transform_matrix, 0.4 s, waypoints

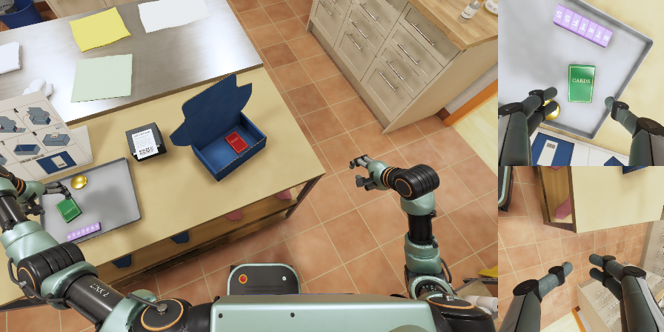R 482 -270 1036, 48 13 -87, 81 32 50, 24, tips 0 -21 145, 12 20 147, -12 20 146. L 395 758 969, 0 0 -100, -68 73 0, 70, tips 0 44 146, 12 -43 146, -12 -43 147. Base. Camera 169 111 1780, 41 -2 -91, -1 -100 2
right matrix: -0.342 0.808 0.480 0.482 0.939 0.318 0.133 -0.270 -0.045 0.496 -0.867 1.036; gripper: 0.024; thumb: 0.000 -0.021 0.145; index: 0.012 0.020 0.147; middle: -0.012 0.020 0.146
left matrix: -0.729 -0.684 0.001 0.395 -0.684 0.729 0.002 0.758 -0.002 0.001 -1.000 0.969; gripper: 0.070; thumb: 0.000 0.044 0.146; index: 0.012 -0.043 0.146; middle: -0.012 -0.043 0.147
base: 0.000 0.000 0.000

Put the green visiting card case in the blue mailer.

right matrix: -0.342 0.808 0.480 0.482 0.938 0.318 0.133 -0.270 -0.045 0.496 -0.867 1.036
left matrix: -0.738 -0.675 0.012 0.394 -0.675 0.738 -0.010 0.754 -0.002 -0.015 -1.000 0.897; gripper: 0.071; thumb: 0.000 0.045 0.146
